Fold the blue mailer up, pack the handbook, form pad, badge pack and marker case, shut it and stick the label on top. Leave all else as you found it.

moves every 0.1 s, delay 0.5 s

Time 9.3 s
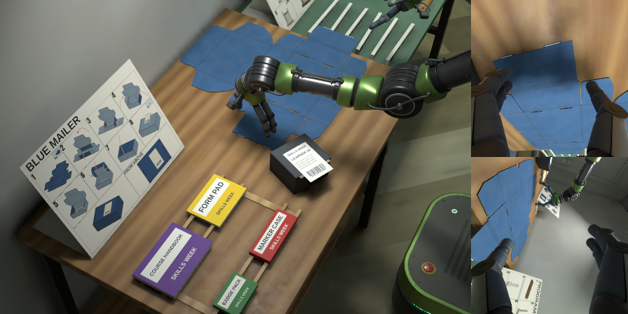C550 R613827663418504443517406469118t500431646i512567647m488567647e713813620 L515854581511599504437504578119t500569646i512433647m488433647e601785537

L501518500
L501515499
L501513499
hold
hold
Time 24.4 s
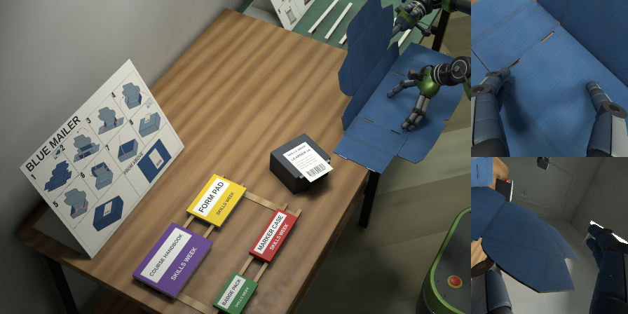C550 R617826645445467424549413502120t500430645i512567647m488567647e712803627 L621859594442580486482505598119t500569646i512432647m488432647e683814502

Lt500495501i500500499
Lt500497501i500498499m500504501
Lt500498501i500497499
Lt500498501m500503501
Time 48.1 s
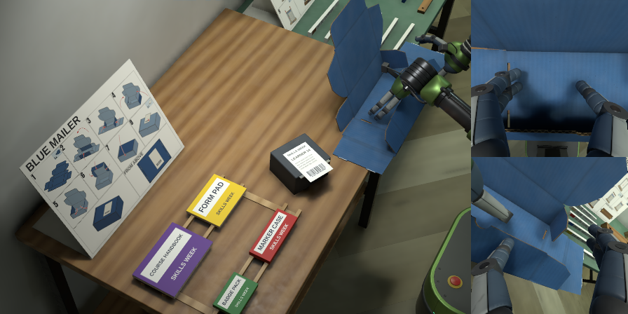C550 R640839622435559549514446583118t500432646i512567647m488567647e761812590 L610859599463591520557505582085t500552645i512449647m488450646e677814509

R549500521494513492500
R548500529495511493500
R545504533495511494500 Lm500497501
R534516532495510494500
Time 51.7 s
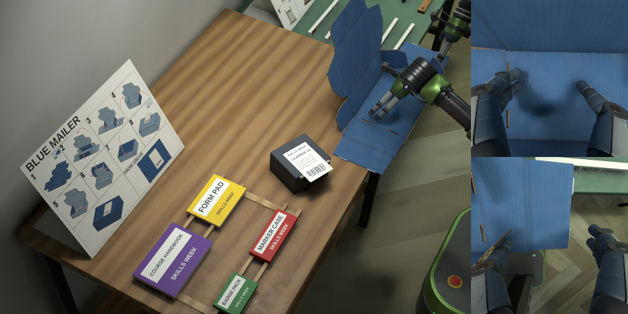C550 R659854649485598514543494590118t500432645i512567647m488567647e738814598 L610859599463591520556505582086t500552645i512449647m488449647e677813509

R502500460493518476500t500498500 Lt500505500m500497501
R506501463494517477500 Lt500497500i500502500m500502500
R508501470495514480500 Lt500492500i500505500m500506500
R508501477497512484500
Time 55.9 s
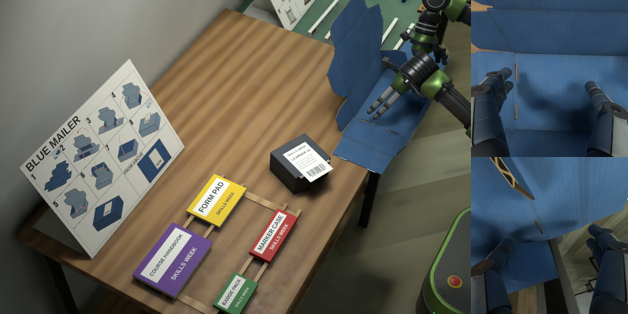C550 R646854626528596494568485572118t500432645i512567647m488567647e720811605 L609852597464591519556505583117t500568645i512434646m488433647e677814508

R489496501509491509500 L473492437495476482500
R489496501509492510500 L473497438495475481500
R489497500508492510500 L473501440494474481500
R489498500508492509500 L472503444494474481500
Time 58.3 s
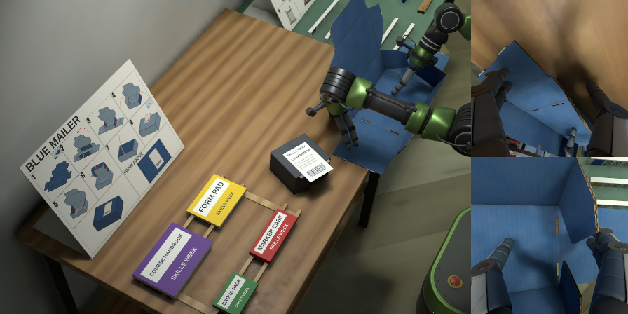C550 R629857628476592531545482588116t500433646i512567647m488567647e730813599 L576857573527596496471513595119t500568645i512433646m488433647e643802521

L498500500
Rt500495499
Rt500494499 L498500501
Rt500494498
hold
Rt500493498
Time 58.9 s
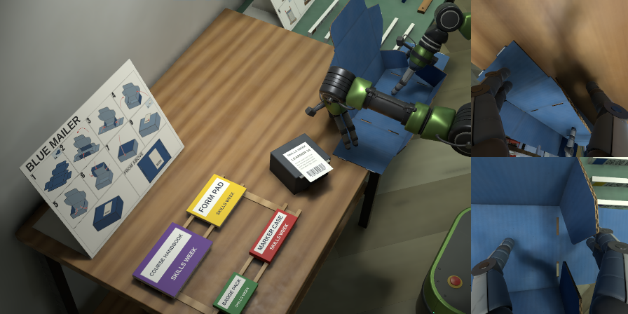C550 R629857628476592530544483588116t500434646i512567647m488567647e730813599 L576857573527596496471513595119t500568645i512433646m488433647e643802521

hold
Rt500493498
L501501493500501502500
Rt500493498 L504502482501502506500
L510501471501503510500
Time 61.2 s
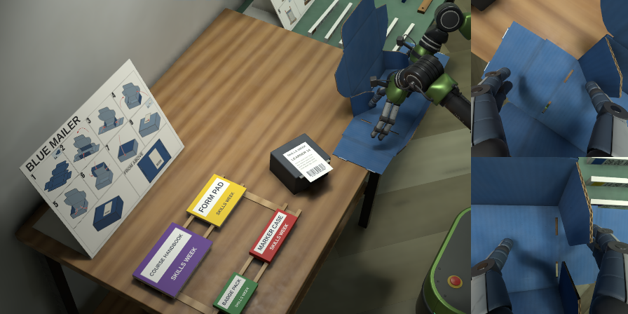C550 R629857628476592531545483588118t500432645i512567647m488567647e730813599 L599851578460591491505512599118t500568646i512433646m488433647e680814505

L508495470506488486500
L505496465507486483500
L500497463507485482500
L492499461507484482500
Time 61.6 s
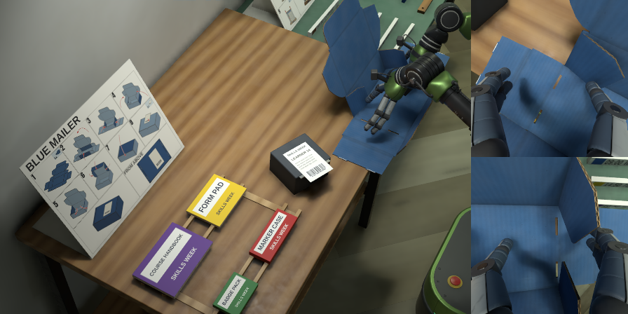C550 R629857628476592530545483588118t500432645i512567647m488567647e730813599 L597852583452587492511515598118t500568646i512433646m488433647e679814506

L483502461506485481500
Rt500494498 L482502461503491485500
L487500461497502493500t500499500
Rt500495498 L494497460492512501500
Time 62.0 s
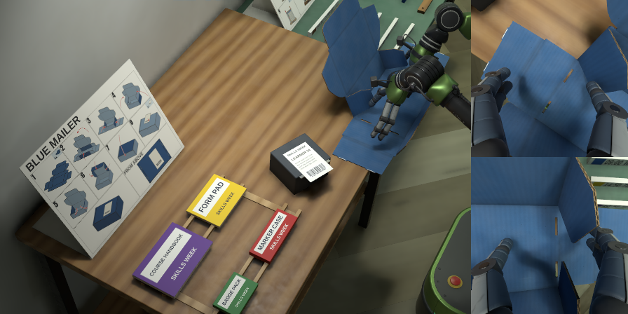C550 R629857628476592530545483588119t500431646i512567647m488567647e730813599 L600851576464593492502509600119t500569646i512433646m488433647e680814504

L500494458489520506500
Rt500495498 L502493456487524508500
Rt500496498 L504493454487526508500
L507493454486527509500
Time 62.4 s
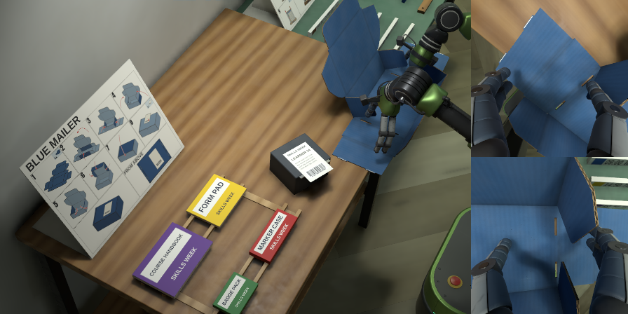C550 R629857628476592530545483588120t500429645i512567647m488567647e730813599 L597851564484599495488503599119t500569646i512433646m488433647e679814504

L514494454486527509500
Rt500496499 L526495456487526509500
L538496459488523508500
Rt500496500 L546498469489520506500
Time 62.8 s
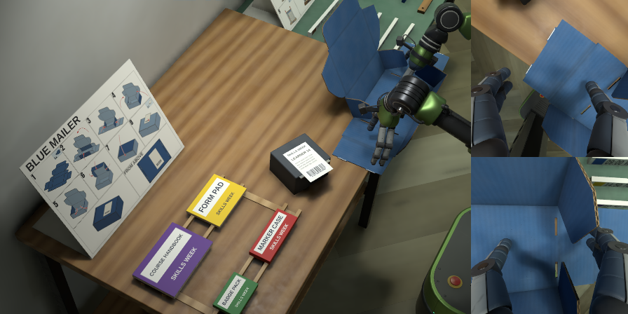C550 R628857628476592530545483588120t500430645i512567647m488567647e730813599 L596849551479597489504512599118t500568646i512433646m488433647e681814502

Rt500497500 L547501481491517505500
L541505498493513504500
L530509514
L518512527497504501500
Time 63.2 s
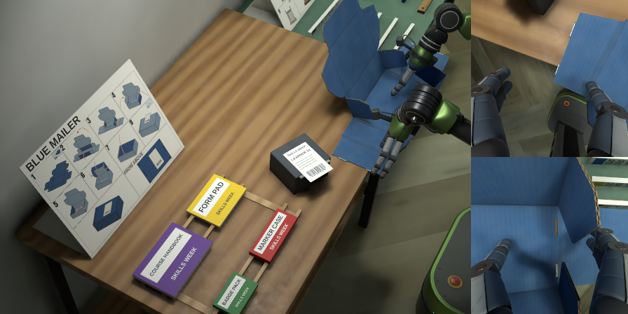C550 R628857628476592530545483588119t500430644i512567647m488567647e730813599 L599847537465592483530528591118t500568646i512433646m488433647e690814499

L509513535
Rt500498500 L496508533
L478499525500500499500
L465491519
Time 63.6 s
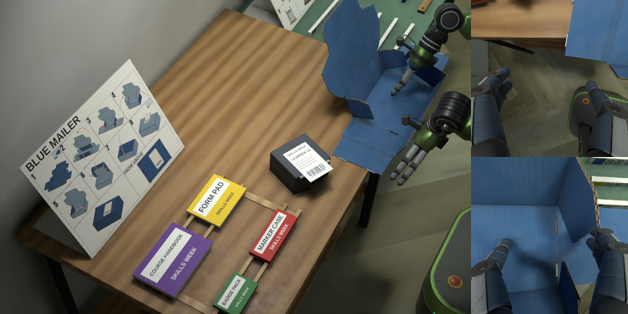C550 R628857628476592531545483588119t500430645i512567647m488567647e730813599 L614847529455588482545540580118t500568646i512433646m488433647e708810489

L459486520501499498500
L462484528
Rt500498500 L470484537500499498500
L481486544500499498500
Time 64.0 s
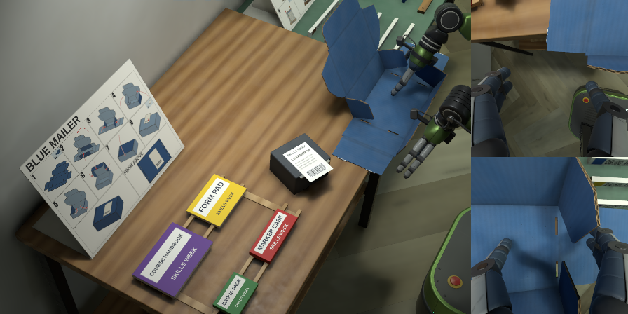C550 R628857628476592531545483588119t500431645i512567647m488567647e730813599 L617850538454587481547542578118t500568646i512433646m488433647e704811487

L494489549
L507494549500500498500t500501499
L520499546t500502499
L529503538501500498500
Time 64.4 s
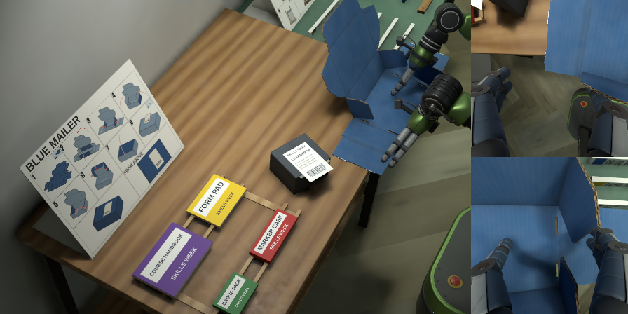C550 R628857628476592530545483588119t500431645i512567647m488567647e730813599 L606846546456588481547541578118t500568646i512433646m488433647e689814497

L535507528t500503499
L533508518501499499500
Rt500499499 L529508510500499499500
L520507505
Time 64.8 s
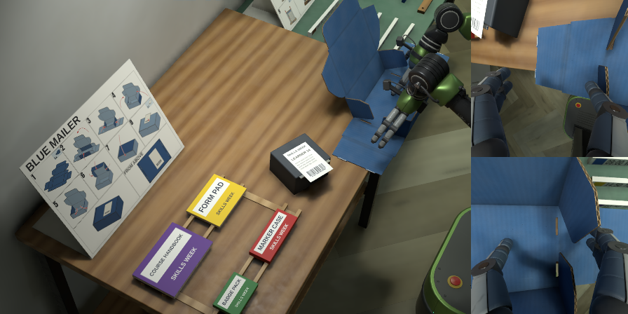C550 R628857628476592530545483588119t500431646i512567647m488567647e730813599 L604843558457588480547541578117t500567646i512433646m488433647e681814503

L512505502500500499500t500501500
Rt500499500 L501501500
L490497499
L479494495
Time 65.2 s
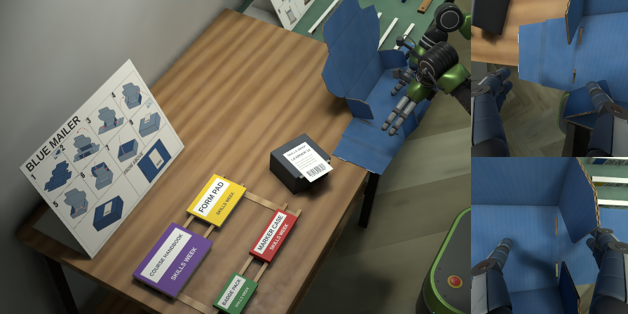C550 R628857628476592530545483588119t500431646i512567647m488567647e730813599 L613844568458589480547540579119t500569645i512433646m488433647e682814503

Rt500499501 L470493490500501500500
L465493482500501501500t500499500
L463494473
L468497464
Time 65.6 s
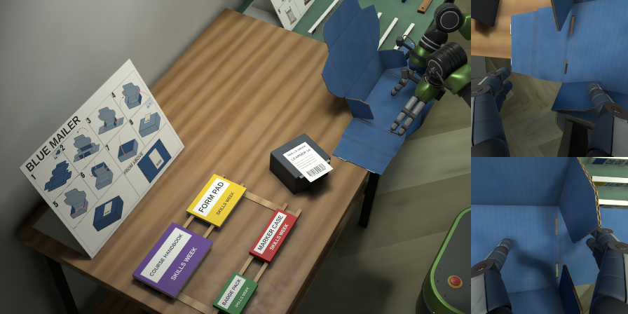C550 R628857628476592530545483588119t500431645i512567647m488567647e730813599 L618846570459589480547539579120t500570645i512433646m488433647e683814502

L476500458500500502500
L491501458
Rt500500501 L509499462
L527497469
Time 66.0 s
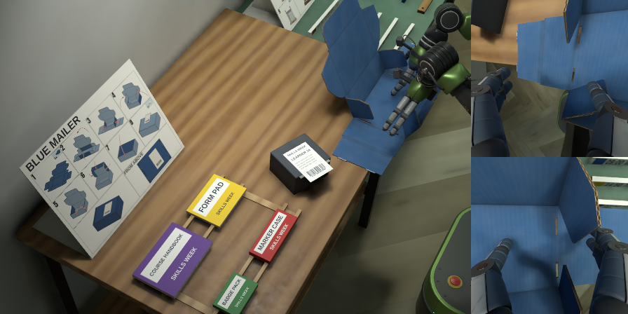C550 R628857628476592530545483588119t500431645i512567647m488567647e730813599 L610843567458589481548539579120t500569645i512433646m488433647e680814504

L542498475
Rt500499500 L550500485
L550501499
L543502513
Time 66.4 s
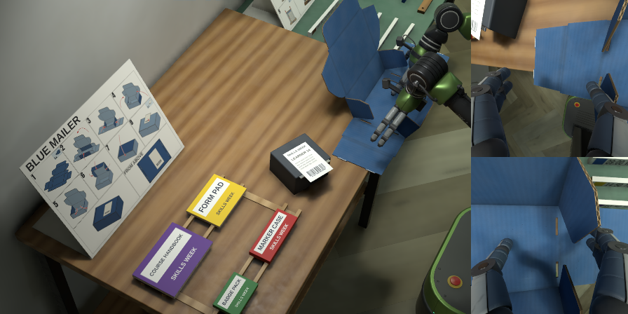C550 R628857628476592530545483588119t500431646i512567647m488567647e730813599 L603843556457589481547540579119t500569645i512433646m488433647e682814502

L531501524
L516500528
Rt500500499 L499497527
L488496522
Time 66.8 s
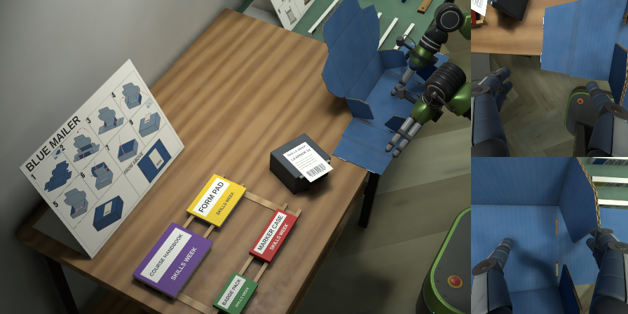C550 R628857628476592530545483588118t500431646i512567647m488567647e730813599 L613842547457588481547540579119t500569645i512433646m488433647e693813494

L482495517
L485490509
L491482499
Rt500500501 L497480493
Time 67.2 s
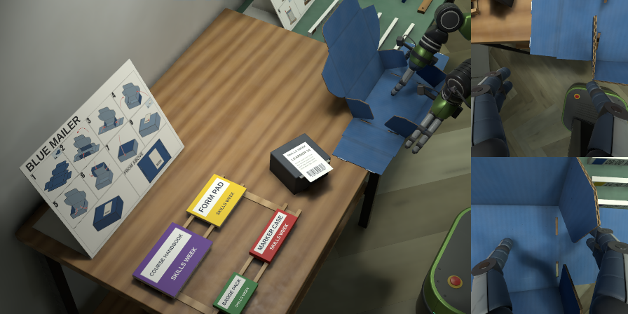C550 R628857628476592530545483588119t500431646i512567647m488567647e730813599 L625842552456588481547541579119t500569645i512433646m488433647e695812488

L499484493t500499501
hold
Rt500500501
hold
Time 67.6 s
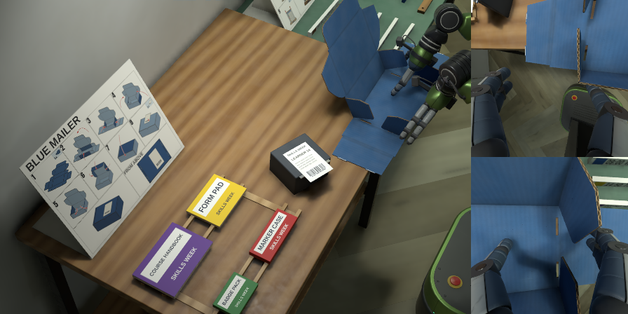C550 R628857628476592530545483588118t500431645i512567647m488567647e730813599 L621841558457588481547540579119t500569645i512433646m488433647e690814494

Rt500500501
Lt500500499
hold
hold
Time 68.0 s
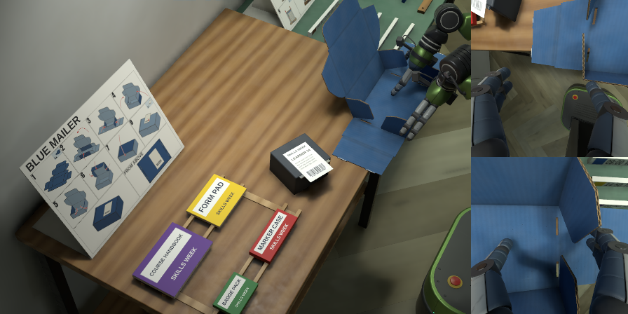C550 R628857628476592530545483588118t500431645i512567647m488567647e730813599 L620836556457588481547540579119t500568646i512433646m488433647e689814495

L499501501
hold
hold
L485497494501502501500
L469494487503503503500
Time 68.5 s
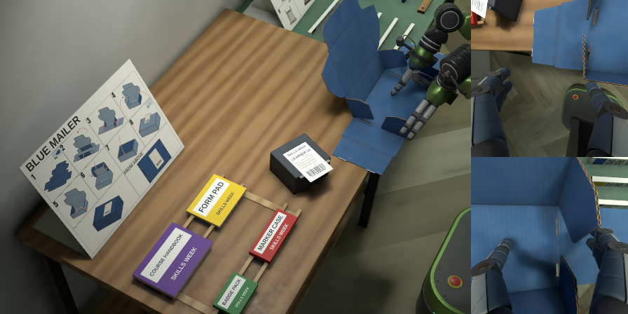C550 R628857628476592530545483588118t500431645i512567647m488567647e730813599 L620835556457588481547540579118t500568645i512433646m488433647e689814495

L454496481506506506500
L447501479510509510500
L453509481514514516500
L463514483517518520500
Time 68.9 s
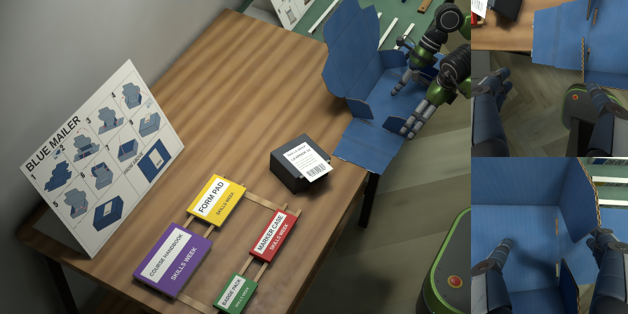C550 R628857628476592530545483588118t500431646i512567647m488567647e730813599 L620835556457588481547540579118t500568645i512433646m488433647e689814495

L472518486519521521500
L476520488520523520500
L477521490522524520500
L478522490523525521500
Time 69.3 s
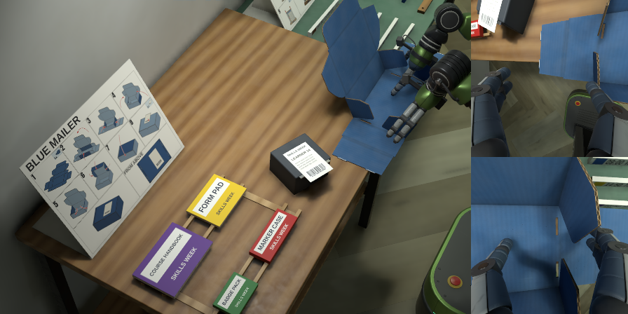C550 R628857628476592530545483588118t500431646i512567647m488567647e730813599 L609834552452587488549538578118t500568645i512433646m488433647e689814497

L480521489525523525500
L484520488525520528500
L494517486525517529500
L505515486524516529500
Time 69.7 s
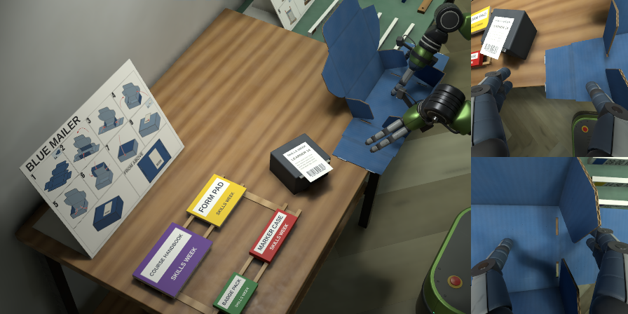C550 R628857627476592530545483588118t500431646i512567647m488567647e730813599 L598840548435574520560533573118t500568645i512433646m488433647e702812495

L518512485523516528500
L528511486522517528500
L533513486522518527500
L533518487521518525500
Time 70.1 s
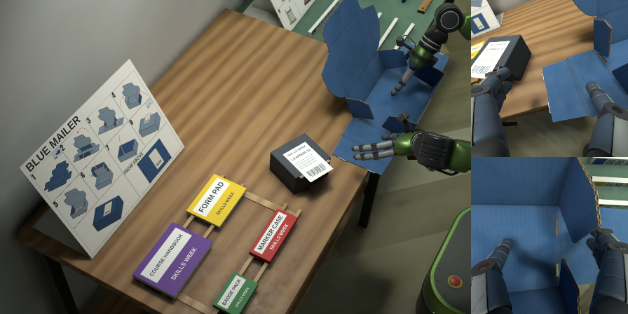C550 R628857627476592530545483588118t500432646i512567647m488567647e730813599 L592846546430547553570531565118t500568645i512433646m488433647e704812501

L523527490516514519500
L510534495511510512500
L495532502
L484525508
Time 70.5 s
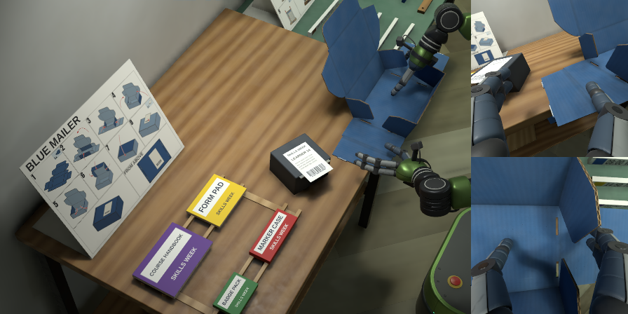C550 R628857627476592530545483588118t500431646i512567647m488567647e730813599 L597849542432511573571535561118t500568645i512433646m488433647e702812505

L479514512
L478506513
L484502509499500500500
hold
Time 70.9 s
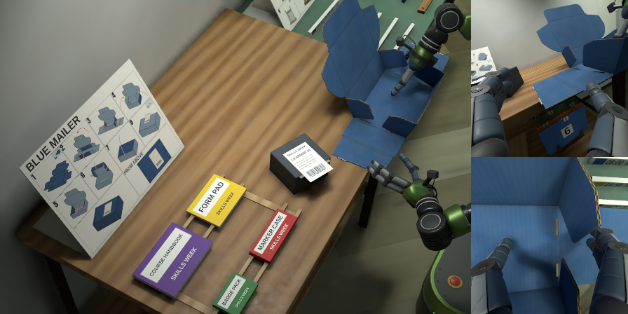C550 R628857627476592530545483588118t500432646i512567647m488567647e730813599 L604856539444484582572539557118t500568645i512433646m488433647e691814503

L496500502
hold
hold
hold
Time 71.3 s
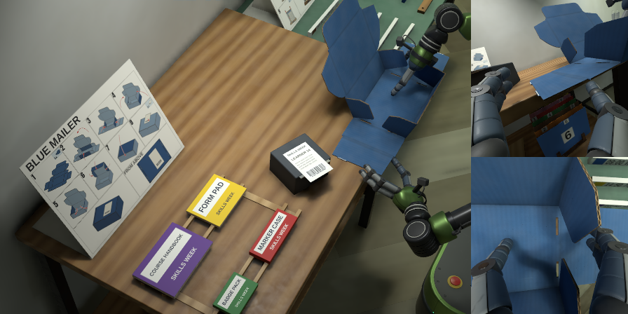C550 R628857627476592530545483588118t500432646i512567647m488567647e730813599 L598861542446483582573539556118t500568645i512433646m488433647e684814501

L499494501498499495500t500494500i500505500m500504500
L498486501495499490500t500487500i500513500m500512500
L498479503492498484500t500487500m500512500
L499475505490498481500t500493500i500511500m500512500
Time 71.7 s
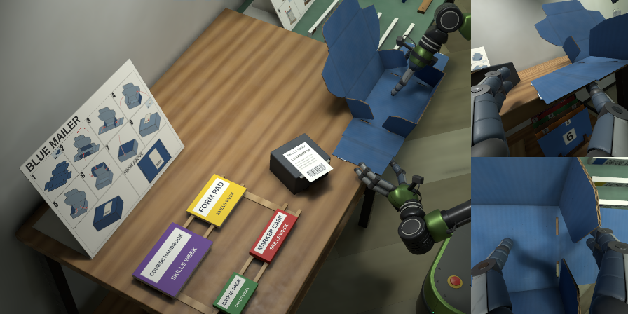C550 R628857627476592530545483588118t500432646i512567647m488567647e730813599 L597861543446483582573540556118t500568645i512433646m488433647e684814501

L501474509489498479500t500494500m500505500
L502473511489497478500t500497501i500501500m500501500
L502473515489497478500t500491501i500504501m500503501
L503472519489497478500t500487500i500509500m500508500
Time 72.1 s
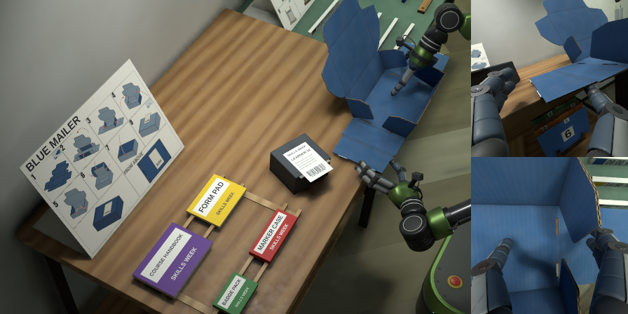C550 R628857627476592530545483588118t500432646i512567647m488567647e730813599 L597859543444489582574537555103t500560645i512441646m488440647e686814502

Rt500499500 L502471523489497477500t500486500i500511500m500510500
L502471527490498477500t500504500i500499500m500500499
L501472530491498476500t500510500m500496500
L502475532492498476500t500513500
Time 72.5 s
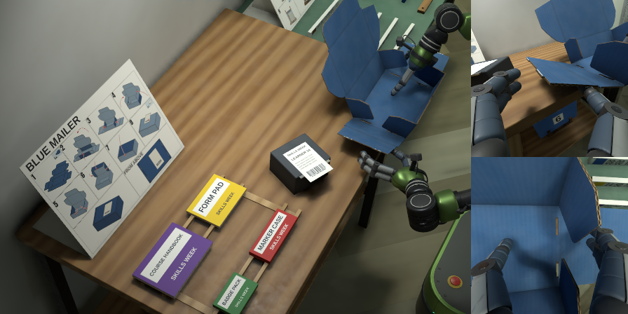C550 R628857627476592530545483588118t500432646i512567647m488567647e730813599 L597851546442511581580527553089t500554645i512447646m488447647e695813503

L503479532494498477500t500509499
L505483530496499480500
L504489521498499486500
L502494512499500492500
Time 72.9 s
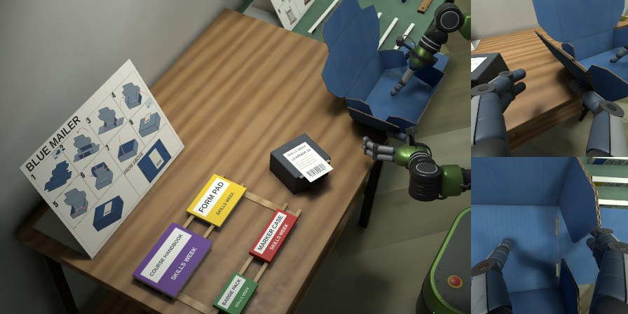C550 R628857627476592530545483588118t500431646i512567647m488567647e730813599 L598843552446535576584514553075t500545646i512454647m488453647e699813502

L501498505t500501500
L500501501500500500500t500499500
L498504493501500504500
L496509485502501510500t500499500
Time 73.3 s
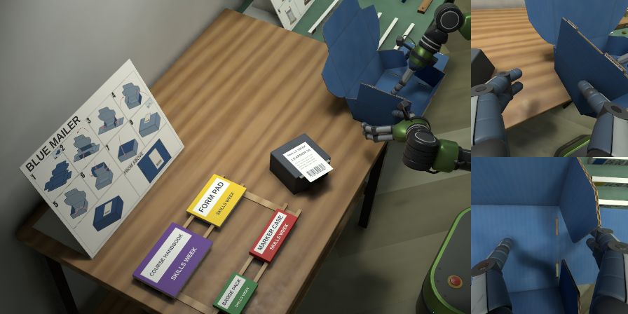C550 R628857627476592530545483588118t500431646i512567647m488567647e730813599 L600837562454552572584498554088t500555645i512450647m488450647e696813500

L494514476504501515500t500499500
L495519471505501520500t500499500
L496523469507501522500t500499500
L498526470508501522500t500499500
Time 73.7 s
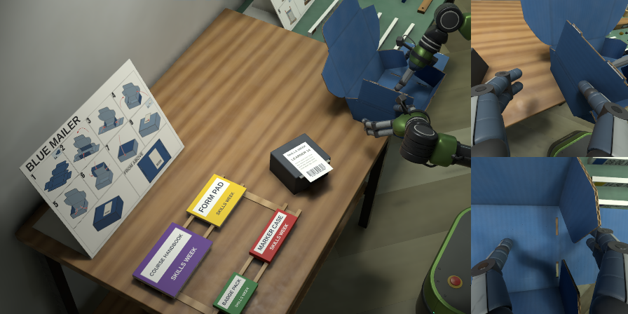C550 R628857628476592530545483588118t500431646i512567647m488567647e730813599 L600836563456554572584496554088t500555645i512450647m488450647e694813499

L498526474508502520500
L498523479507501517500
L498516486505501512500
Rt500500499 L499509493
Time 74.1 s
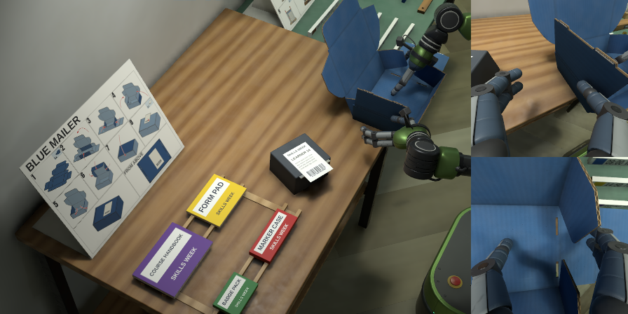C550 R628857628476592530545483588119t500431645i512567647m488567647e730813599 L598841555448541575584508553086t500553645i512450647m488450647e698813501

Rt500500499
Rt500501500
Rt500500501
hold
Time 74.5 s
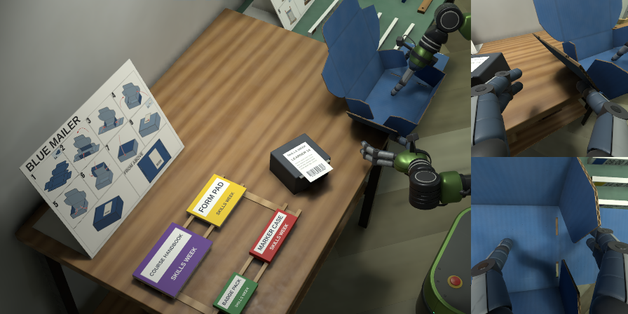C550 R628857628476592530545483588119t500431645i512567647m488567647e730813599 L598847549444525579583519553085t500552645i512450647m488450647e699813502

hold
R502510501t500500501 L499501500
R502506501e499494499 Le499495500
R502501501t500500501e499489499 L499502500e497489500
R502494500e499483499 Le496483499
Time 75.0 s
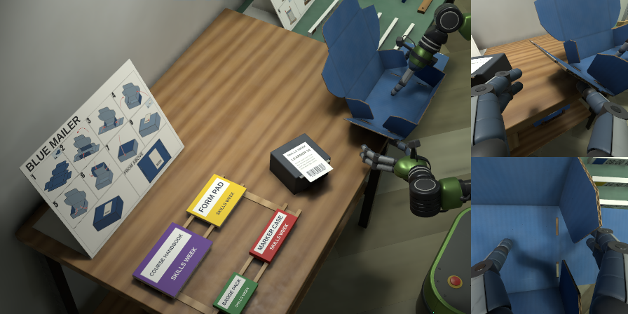C550 R628857627476592531545483588118t500431645i512567647m488567647e730813599 L598848547443522579582521553085t500552645i512450647m488450647e698813503

R502487500e499478499 Le494479499
R501480499t500502501e499475499 Le493476499
R501474499e499473500 Le492474499
R501473499e500473500 Le491474499
R501474500e500474500 L501499500e491475499
R501476500e500476500 Le491477499
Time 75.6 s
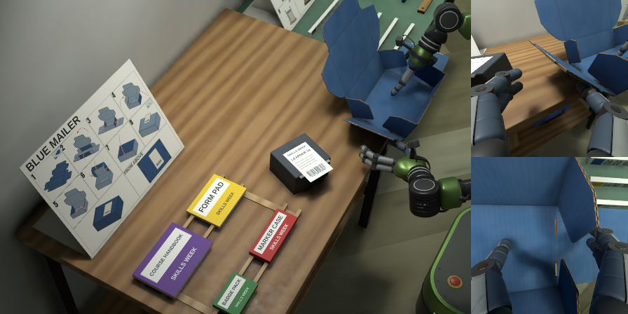C550 R629856628479592532545480587120t500430645i512567647m488567647e730809598 L597849547443522579582521553085t500552645i512450647m488450647e697809503

R501480500e500479500 Le492480499
R501484500e500484500 L501499500
R501489500e500490500
hold
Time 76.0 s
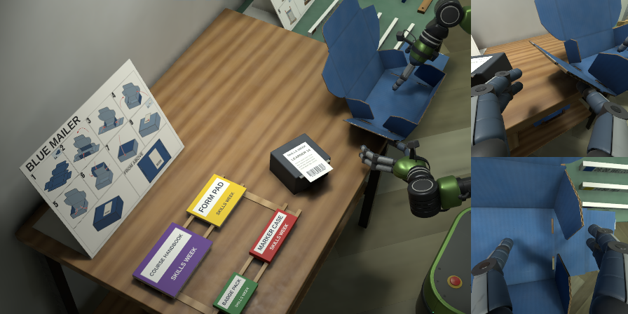C550 R629850628480592534545477587118t500432646i512567647m488567647e730803598 L597849547443522579582521553085t500552645i512450647m488450647e695803502

hold
R501499500
hold
hold
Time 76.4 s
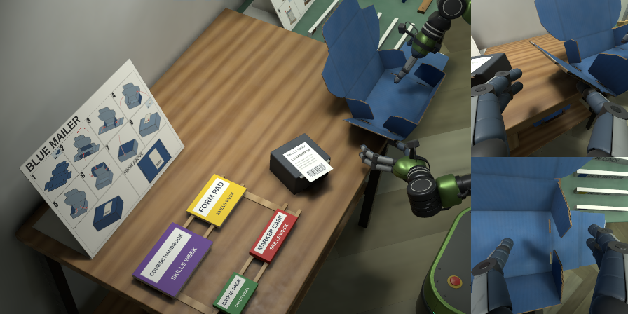C550 R629843628480592535545477586118t500432646i512567647m488567647e730795598 L597848548443522579582521553085t500552645i512450647m488450647e692796502

R501497502491508499500t500493500i500507500m500507500
R501495503482516497500
R501492505473524495500t500495499
R501492506468528494500 L501500500
R502492506465530493500
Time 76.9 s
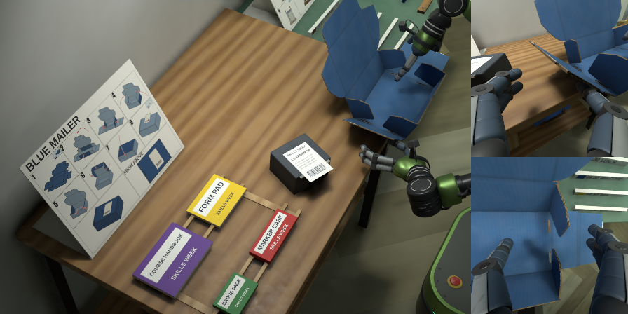C550 R629842628480592535545477586118t500432646i512567647m488567647e730795598 L597848548443522579582521553085t500552645i512450647m488450647e692795502

R502491506464531493500
R502491506464531493500
R503492506464530493500
R503492507464530493500
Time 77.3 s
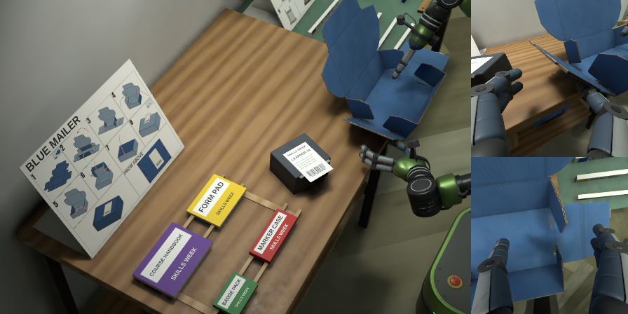C550 R629841628487597520558491581126t500425646i512574647m488574647e727795600 L597848547443522579582521553085t500552645i512450647m488450647e692795502

R503493507463529493500
R504494506463529493500
R504494506462528493500
R505495506462528494500
